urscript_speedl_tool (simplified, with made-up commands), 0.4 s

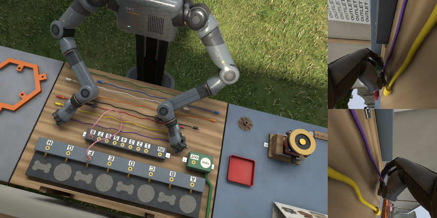R -436 1219 429, -75 65 10, -29 -20 -93, 2, tips 17 32 107, 25 56 109, 6 45 63, -14 42 56. L 212 1226 291, 70 66 -26, 17 21 96, 1, tips 16 -33 107, 25 -57 109, 6 -44 67, -13 -41 59. Base. Camera 1236, 8 92 37, 100 -9 0

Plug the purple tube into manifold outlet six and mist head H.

right: speedl(in_tool([-0.056, -0.129, -0.038, 0.00, 0.00, 0.00]), a=5)
right: rq_move(255)
right: set_thumb([0.000, 0.000, 0.000])
right: set_index([0.000, 0.000, 0.000])
right: set_middle([0.000, 0.000, 0.000])
right: set_ring([0.000, 0.000, 0.000])
left: speedl(in_tool([-0.061, 0.124, -0.045, 0.00, 0.00, 0.00]), a=5)
left: rq_move(255)
left: set_thumb([-0.003, 0.022, 0.013])
left: set_index([0.000, -0.018, 0.013])
left: set_middle([0.000, -0.003, -0.005])
left: set_ring([0.000, -0.002, -0.004])
set_base([0.000, 0.000, 0.000])
